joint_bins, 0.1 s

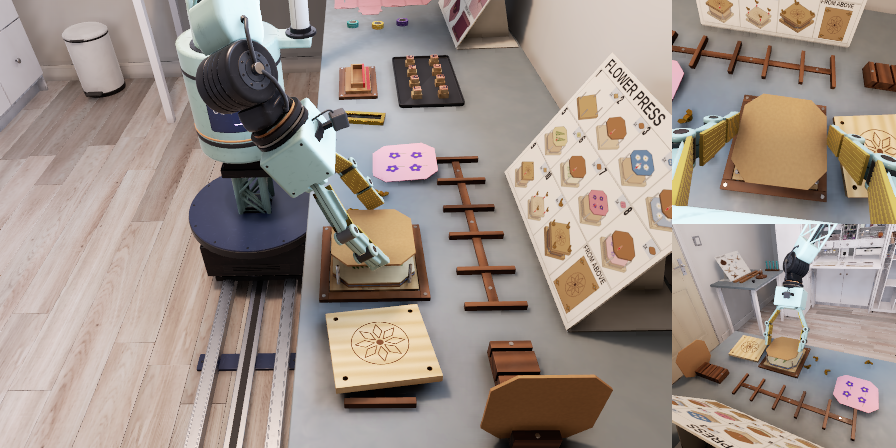R joints -15 45 99 -124 -41 59, 805 391 81, 0 56 -83, 100 1 0, 139. Torso joints 22. Base. Camera 1473 363 674, -75 -4 -65, -2 100 -4

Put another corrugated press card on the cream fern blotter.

128 129 128 130 129 126 187 128 128 128 128
